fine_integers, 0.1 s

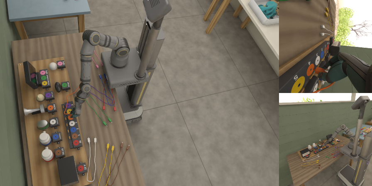R 475 342 83, 69 1 -72, -1 100 0, 3, tips 14 28 104, 14 50 106, 5 38 53. Base. Camera 464 964 1556, -29 -40 -87, -94 30 17
47534,34209,8276,-164,23802,72,305,1439,2827,10449,1445,5019,10581,549,3765,5274,0,0,0

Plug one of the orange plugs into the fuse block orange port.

47535,34220,8267,-160,23808,72,0,1582,4389,9915,1608,3469,9968,547,3715,5336,7,-11,0
